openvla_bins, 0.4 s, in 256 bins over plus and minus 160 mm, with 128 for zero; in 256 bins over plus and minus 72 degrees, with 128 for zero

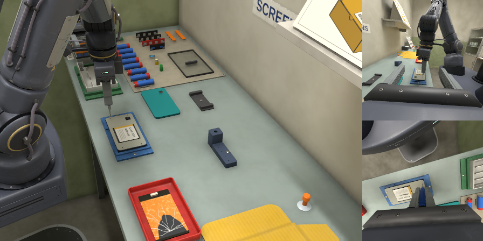R -193 -58 1049, -1 82 58, -20 -57 80, 12. L -242 -220 1134, 37 54 -76, -93 20 -31, 94. Base. Camera 640, 1 -82 -58

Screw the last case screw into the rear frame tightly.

128 130 130 128 146 141 0 128 128 128 128 128 128 217 128 128 128
